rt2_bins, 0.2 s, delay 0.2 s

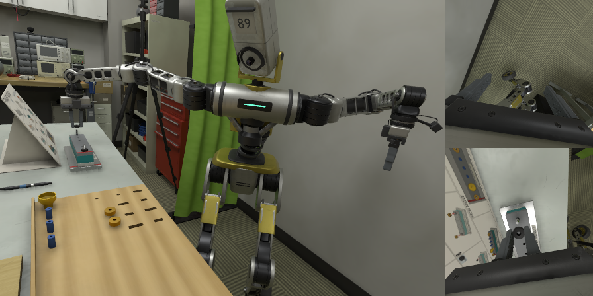R -32 -763 127, 0 0 -100, -66 75 0, 23. L 170 450 207, 0 0 -100, 87 -50 0, 110. Base. Camera 1013 -12 441, -95 -9 -30, -12 99 11

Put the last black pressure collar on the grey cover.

0 128 128 127 128 128 128 227 128 128 128 128 128 128 0 128 128 128
